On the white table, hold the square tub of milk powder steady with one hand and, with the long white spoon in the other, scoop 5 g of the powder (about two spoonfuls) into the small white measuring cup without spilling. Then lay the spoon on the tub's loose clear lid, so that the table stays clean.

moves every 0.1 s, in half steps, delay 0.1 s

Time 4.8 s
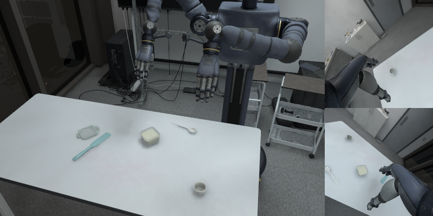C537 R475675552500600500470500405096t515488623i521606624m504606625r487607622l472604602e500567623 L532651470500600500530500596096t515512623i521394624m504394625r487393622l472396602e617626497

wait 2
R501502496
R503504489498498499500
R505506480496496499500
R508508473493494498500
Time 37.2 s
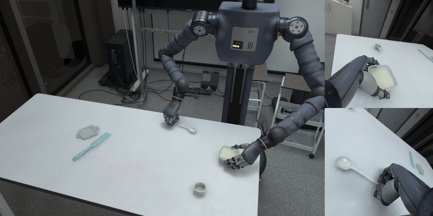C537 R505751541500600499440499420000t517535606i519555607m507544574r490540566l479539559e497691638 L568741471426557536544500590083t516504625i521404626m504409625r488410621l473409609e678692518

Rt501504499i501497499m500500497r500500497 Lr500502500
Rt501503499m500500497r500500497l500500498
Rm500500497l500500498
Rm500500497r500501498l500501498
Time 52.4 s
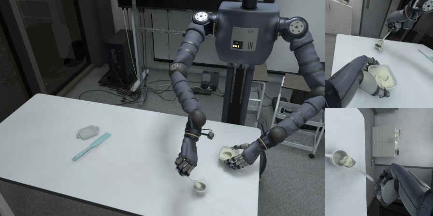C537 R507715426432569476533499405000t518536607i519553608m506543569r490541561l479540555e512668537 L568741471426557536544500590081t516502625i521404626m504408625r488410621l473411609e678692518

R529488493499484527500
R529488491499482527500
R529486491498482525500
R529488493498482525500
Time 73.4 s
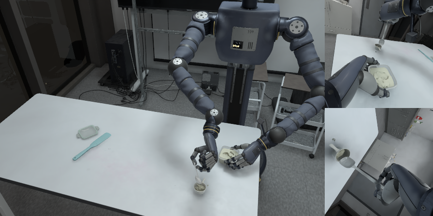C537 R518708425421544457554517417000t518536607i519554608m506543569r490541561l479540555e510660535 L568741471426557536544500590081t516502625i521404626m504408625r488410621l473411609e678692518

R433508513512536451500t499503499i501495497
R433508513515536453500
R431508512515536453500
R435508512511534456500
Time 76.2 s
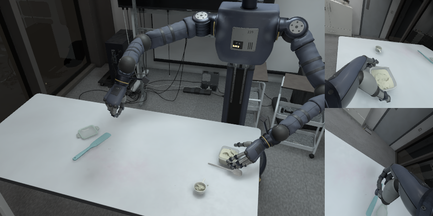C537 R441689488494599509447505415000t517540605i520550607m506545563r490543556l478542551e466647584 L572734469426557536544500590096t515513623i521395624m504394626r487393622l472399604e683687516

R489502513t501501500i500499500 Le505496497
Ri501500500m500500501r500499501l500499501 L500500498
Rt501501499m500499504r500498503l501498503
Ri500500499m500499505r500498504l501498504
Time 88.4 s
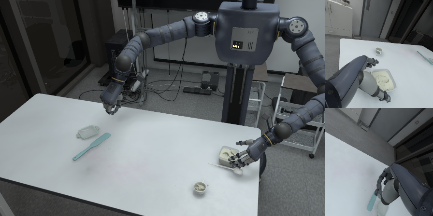C537 R440689490496599509445505417000t518538608i518554612m506543570r490541562l478540555e466647585 L572733469426557536544500590096t515513623i521395624m504394626r487393622l472397603e683687515

Rt496456512i501541509m498550551r495545559l498521550
Rt500466503i504531499m499560532r496562545l491558542
Rt499483498i503513498r499553517l491559520
Rt500493498i503507498m500518500l496540498
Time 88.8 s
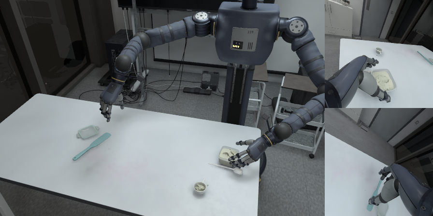C537 R440689490496599509445505417093t515491624i519602625m504596626r486587624l474575610e466647585 L572733469426557536544500590096t515513623i521395624m504394626r487393622l472397603e683687515

Rm500506499r501513498l500517494
hold
Rl500505498
hold
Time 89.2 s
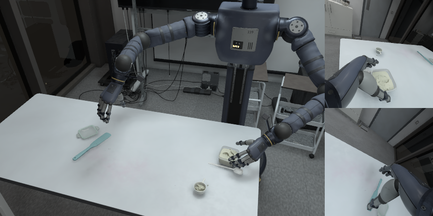C537 R440689490496599509445505417096t515487623i521606624m504606625r487606622l472603603e466647585 L572733469426557536544500590096t515513623i521395624m504394626r487393622l472397603e683687515

hold
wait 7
R516504500497500497500 L504490499
R538510496497500495500 L507478496
R566518493493498489500 L513464495
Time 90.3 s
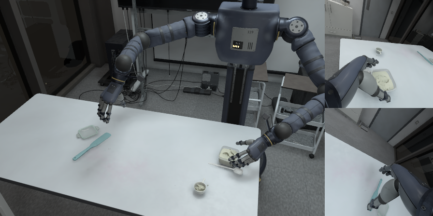C537 R442690490497600508445505417096t515487623i521606624m504606625r487607622l472603603e466648586 L572732469426557536544500590096t515513623i521395624m504394626r487393622l472397603e685685515

R590524489490498486500 L521454493500500498500
R607528489490498484500 L538448488499500494500
R612530488489498482500 L559448487496498491500
R614532487487496483500 L580452484494498485500
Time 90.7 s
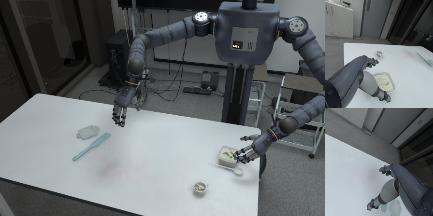C537 R463695487507600501447505416096t515487623i521606624m504606625r487607622l472603603e466652588 L579722467428560535544500590096t515513623i521395624m504394626r487393622l472397603e693677513

R614532487487496483500e504516499 L596456480493498481500
R615532489489498480500e506518492 L602456478491498480500
R612532488489498482500 L602458480490498478500
R612532488489498482500 L600462481493496479500
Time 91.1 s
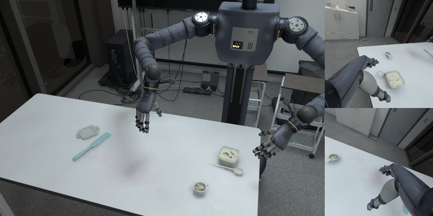C537 R488702484520598493449504414096t515487623i521606624m504606625r487607622l472603603e468657587 L600713462436571529541500591096t515513623i521395624m504394626r487393622l472397603e707665517

R614532487487496483500 L593466483493496481500
R614532487487496483500 L569472487494498485500e533456516
R612534488489498482500 L545482491497500488500
R612534488489498480500 L521492495
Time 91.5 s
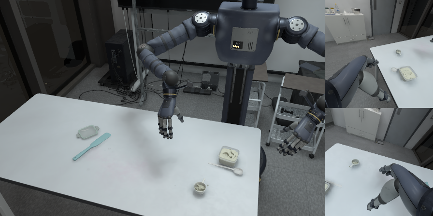C537 R513709481533593485451503413096t515487623i521606624m504606625r487607622l472603603e473666582 L618707459445580524539499592096t515513623i521395624m504394626r487393622l472397603e715656521

R612534488487498481500
R612534488487498483500e541554473
R612536488487498483500e545554474
R606540487487498483500
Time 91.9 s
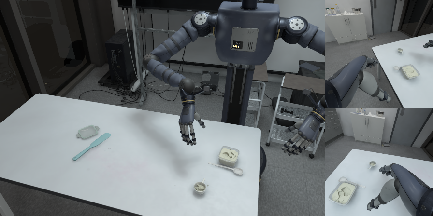C537 R538716478545586477453501412096t515487623i521606624m504606625r487607622l472603603e481678576 L619706458447581524539498592096t515513623i521395624m504394626r487393622l472397603e715656521

R596542490490498484500
R572532492493498487500
R547520496494498493500
R522510498497500497500
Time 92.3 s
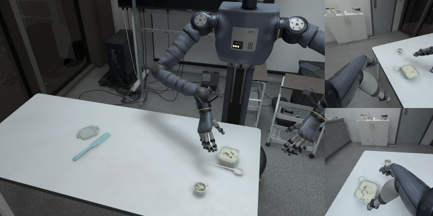C537 R557723476554579473454500411096t515487623i521606624m504606625r487607622l472603603e491688574 L619706458447581524539498592096t515513623i521395624m504394626r487393622l472397603e715656521

hold
hold
hold
hold
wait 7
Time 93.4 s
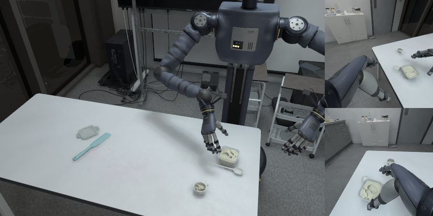C537 R558724476555579472454500411096t515487623i521606624m504606625r487607622l472603603e492689574 L619706458447581524539498592096t515513623i521395624m504394626r487393622l472397603e715656521

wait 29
R502506500
R505514497
R511524495
R515532494
R518538491
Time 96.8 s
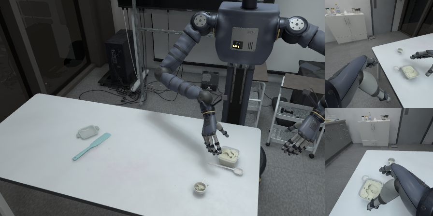C537 R560728475555579472454500411096t515487623i521606624m504606625r487607622l472603603e494691574 L619706458447581524539498592096t515513623i521395624m504394626r487393622l472397603e715656521

R518540491e522514490
R518538491
R516534492
R513528495
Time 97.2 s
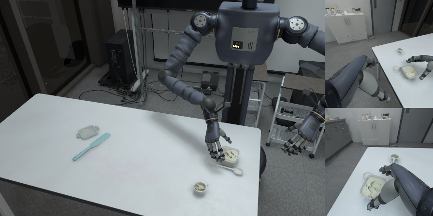C537 R564736473555579472454500411096t515487623i521606624m504606625r487607622l472603603e499694572 L619706458447581524539498592096t515513623i521395624m504394626r487393622l472397603e715656521

R508518498
R504508499
hold
hold
